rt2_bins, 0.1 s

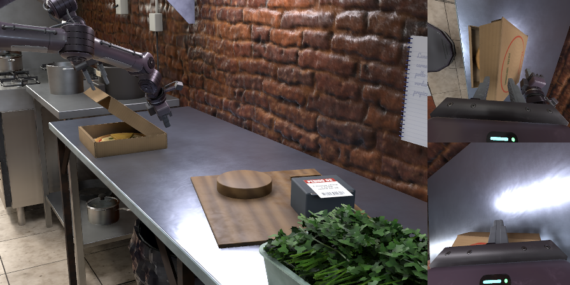R 730 -49 72, 42 37 -83, -4 -90 -42, 0. L 505 -1 229, 34 -1 -94, 94 -5 34, 40. Base. Camera 6 -1758 519, 45 85 -27, 88 -47 -1

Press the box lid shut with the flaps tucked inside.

0 125 128 125 128 128 126 254 124 127 120 128 126 127 162 128 128 128
